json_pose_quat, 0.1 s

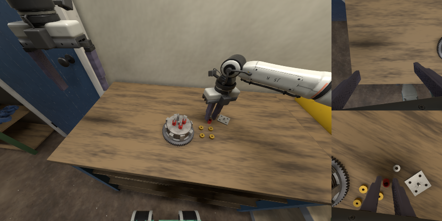R 510 -222 37, 0 0 -100, 17 -99 0, 26. L 463 269 252, 0 0 -100, 0 -100 0, 128. Base. Head 0 46. Camera 151 0 455, 70 0 -72, 0 -100 0
{"right": {"position": [0.510, -0.222, 0.037], "rotation": [0.000, 0.996, 0.084, 0.001], "gripper": 0.026}, "left": {"position": [0.463, 0.269, 0.252], "rotation": [0.000, 1.000, 0.000, 0.000], "gripper": 0.128}, "base": [0.000, 0.000, 0.000], "head": [-0.001, 0.799]}

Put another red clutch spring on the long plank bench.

{"right": {"position": [0.506, -0.216, 0.083]}, "head": [-0.001, 0.796]}
